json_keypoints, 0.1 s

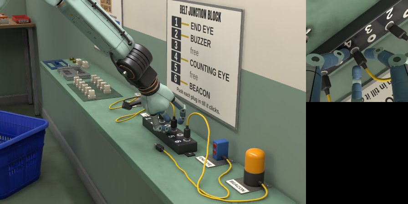R 655 -114 58, 55 19 -81, 72 39 58, 31, tips 0 -23 146, 21 12 146, -21 11 147. Base. Camera 36 -1196 509, 44 85 -30, 89 -46 0
{"arm": {"points": [588.1, -136.3, 155.3, 636.3, -123.6, 43.2, 672.8, -103.8, 72.7], "thumb": [0.0, -23.0, 146.4], "index": [20.5, 11.6, 146.5], "middle": [-20.9, 11.3, 146.7]}, "base": [0.0, 0.0, 0.000]}

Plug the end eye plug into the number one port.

{"arm": {"points": [578.4, -140.4, 163.5, 625.8, -127.3, 51.0, 663.1, -107.9, 80.9], "thumb": [0.0, -23.3, 146.5], "index": [20.3, 11.6, 146.5], "middle": [-21.0, 12.3, 146.7]}, "base": [0.0, -0.1, 0.000]}
